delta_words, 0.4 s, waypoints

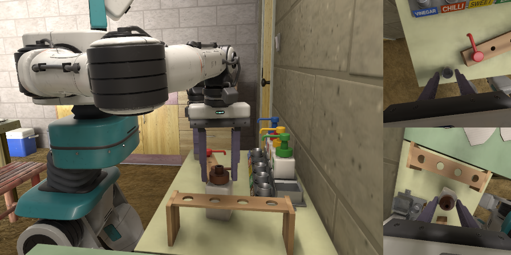R 56 256 601, -1 100 0, -100 -1 -1, 58. L 16 316 1004, 0 100 0, -17 0 -98, 50. Base. Camera 359, -1 23 97, 100 3 0

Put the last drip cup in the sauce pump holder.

R up 2 away 1 ccw 51 L left 1 down 20 tipaway 0 close 20 B500500500
